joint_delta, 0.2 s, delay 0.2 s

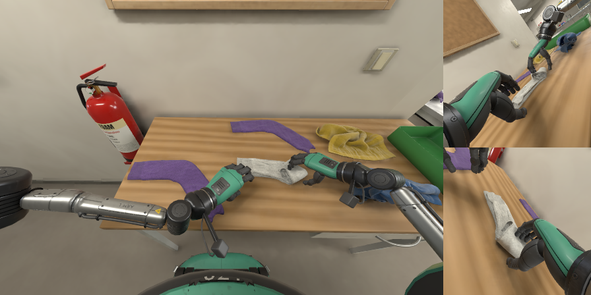R joints -21 44 16 122 72 -51 -34, 407 -283 844, 20 14 -97, 77 59 24, 55, tips 15 12 124, 21 82 125, 4 82 125, -12 80 121, -27 82 109. L joints 66 45 -108 132 -33 -45 93, 343 -69 884, 39 -46 -79, -53 59 -61, 44, tips 15 -17 125, 21 -76 125, 4 -76 125, -13 -76 121, -28 -79 109. Torso joints 265. Base. Head 0 43. Camera 126 0 1316, 66 0 -75, 0 -100 0

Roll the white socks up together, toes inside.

R502489497491516515477465t502524497i500486499m500489499r500492500l500491500 L500500500500500500500499t500500500m501500501l500500500 B500500500
